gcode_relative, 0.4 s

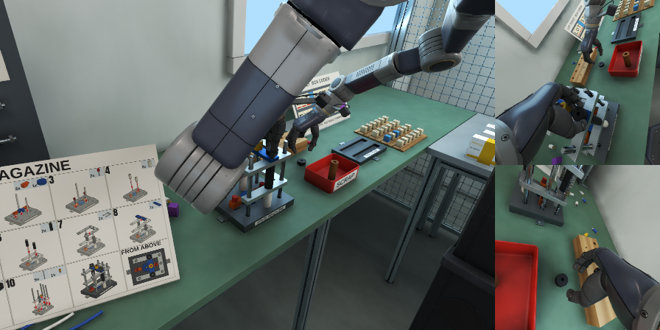R 504 -290 62, 0 0 -100, 53 85 0, 43, tips 15 18 124, 24 76 126, 6 76 125, -10 40 66, -21 39 60. L 381 -2 203, 0 0 -100, -75 66 0, 24, tips 15 -27 124, 24 -66 125, 6 -67 125, -10 -41 65, -21 -39 58. Base. Camera -126 557 608, 62 -58 -52, -66 -75 5

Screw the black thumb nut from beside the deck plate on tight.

T1 G91 G1 X0.4 Y0.6 Z-0.1 A0.0 B0.0 C0.0 S43.1
T2 G91 G1 X-0.5 Y1.3 Z-1.4 A0.1 B0.0 C-35.7 S7.3
T2 M100 (thumb) -0.3 -2.8 -0.7
T2 M100 (index) -0.7 3.2 -0.6
T2 M100 (middle) 0.0 2.7 -0.5
T2 M100 (ring) 0.0 0.0 -2.6
T2 M100 (little) 0.5 0.2 -2.3
